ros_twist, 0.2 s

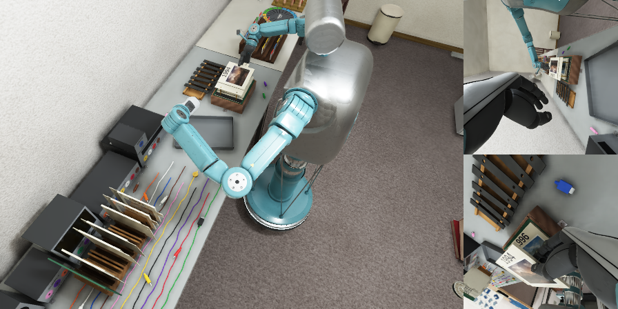R 479 -243 138, -8 100 4, -5 4 -100, 1, tips 15 38 124, 23 53 125, 6 54 125. L 467 294 302, 61 -32 -73, 25 95 -21, 15, tips 15 -32 124, 24 -62 125, 6 -62 125. Base. Camera -7 897 1110, 22 -51 -83, -89 -46 5

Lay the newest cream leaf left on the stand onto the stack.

right_twist: {linear: {x: 0.004, y: 0.000, z: -0.020}, angular: {x: -0.01, y: 0.00, z: 0.09}}
right_gripper: {position: 0.000}
right_thumb: {thumb_x: 0.000, thumb_y: 0.000, thumb_z: 0.000}
right_index: {index_x: 0.000, index_y: 0.000, index_z: 0.000}
right_middle: {middle_x: 0.000, middle_y: 0.000, middle_z: 0.000}
left_twist: {linear: {x: 0.000, y: 0.000, z: 0.000}, angular: {x: 0.00, y: 0.00, z: 0.00}}
left_gripper: {position: 0.015}
left_thumb: {thumb_x: 0.000, thumb_y: 0.000, thumb_z: 0.000}
left_index: {index_x: 0.000, index_y: 0.000, index_z: 0.000}
left_middle: {middle_x: 0.000, middle_y: 0.000, middle_z: 0.000}
cmd_vel: {linear: {x: 0.000, y: 0.000}, angular: {z: 0.00}}
